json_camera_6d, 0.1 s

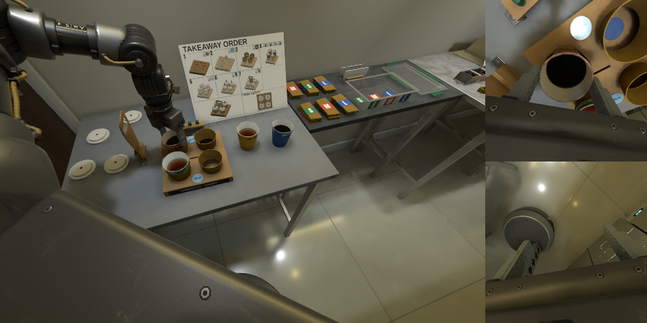R 578 197 250, 0 61 80, 92 31 -24, 110. L -236 -82 668, -1 61 79, 86 40 -30, 75. Base. Head 23 53. Camera 1378, 0 -61 -80
{"right": {"position": [0.578, 0.197, 0.250], "rotation": [0.388, -0.733, 0.559, 0.921, 0.309, -0.235], "gripper": 0.110}, "left": {"position": [-0.236, -0.082, 0.668], "rotation": [0.504, -0.683, 0.528, 0.864, 0.404, -0.302], "gripper": 0.075}, "base": [0.000, 0.000, 0.000], "head": [0.399, 0.919]}

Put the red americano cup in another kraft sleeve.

{"right": {"position": [0.578, 0.197, 0.250], "rotation": [0.388, -0.733, 0.559, 0.921, 0.309, -0.235], "gripper": 0.110}, "left": {"position": [-0.236, -0.079, 0.671], "rotation": [0.504, -0.684, 0.527, 0.864, 0.404, -0.302], "gripper": 0.073}, "base": [0.000, 0.000, 0.000], "head": [0.398, 0.919]}
